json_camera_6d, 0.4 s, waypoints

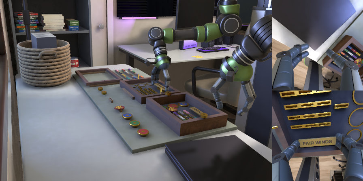R 119 -25 1291, -2 94 33, -41 -31 86, 95, tips 0 -57 145, 12 56 147, -12 56 147. L 284 50 803, -1 94 33, -81 -21 55, 47, tips 0 32 145, 12 -32 147, -12 -32 147. Base. Camera 1196, 2 -94 -33
{"right": {"position": [0.119, -0.025, 1.291], "rotation": [-0.913, 0.119, -0.390, -0.407, -0.306, 0.860], "gripper": 0.095, "thumb": [0.000, -0.057, 0.145], "index": [0.012, 0.056, 0.147], "middle": [-0.012, 0.056, 0.147]}, "left": {"position": [0.284, 0.050, 0.803], "rotation": [-0.590, 0.262, -0.764, -0.807, -0.209, 0.552], "gripper": 0.047, "thumb": [0.000, 0.032, 0.145], "index": [0.012, -0.032, 0.147], "middle": [-0.012, -0.032, 0.147]}, "base": [0.000, 0.000, 0.000]}

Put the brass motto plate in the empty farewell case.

{"right": {"position": [0.119, -0.017, 1.295], "rotation": [-0.913, 0.129, -0.387, -0.407, -0.306, 0.860], "gripper": 0.080, "thumb": [0.000, -0.048, 0.146], "index": [0.012, 0.047, 0.148], "middle": [-0.012, 0.047, 0.148]}, "left": {"position": [0.284, 0.049, 0.803], "rotation": [-0.590, 0.262, -0.764, -0.807, -0.208, 0.552], "gripper": 0.048, "thumb": [0.000, 0.032, 0.145], "index": [0.012, -0.032, 0.147], "middle": [-0.012, -0.032, 0.147]}, "base": [0.000, -0.001, 0.000]}
